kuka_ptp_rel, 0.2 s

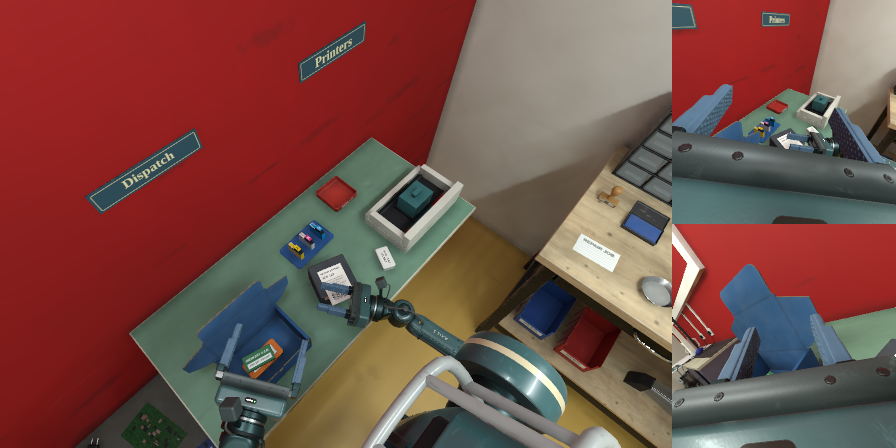R joints -16 18 -3 115 -69 23 -73, 459 -166 187, 83 54 15, 55 -78 -30, 58. L joints 36 23 -17 140 -122 66 1, 400 25 448, 52 -85 -7, -85 -51 -14, 110. Torso joints 500. Base. Camera 192 82 1141, 35 -39 -85, -73 -68 0

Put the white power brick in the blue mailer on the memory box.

R: PTP_REL {A1 -3.22, A2 -0.48, A3 1.74, A4 2.00, A5 -2.68, A6 -7.09, A7 3.05}
L: PTP_REL {A1 -0.30, A2 0.02, A3 -0.07, A4 0.07, A5 -0.12, A6 -0.16, A7 -0.16}
SET_torso({t1 1.4})
